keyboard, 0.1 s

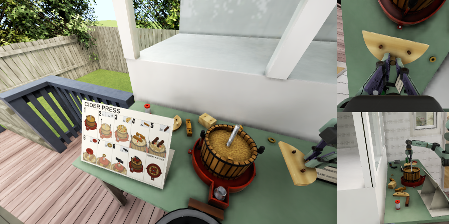R 473 376 206, 0 100 0, 14 0 99, 14. Base. Head 22 40. Camera 1351, 0 64 77, 100 0 0

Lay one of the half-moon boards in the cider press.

> a18 r12 w9 x7
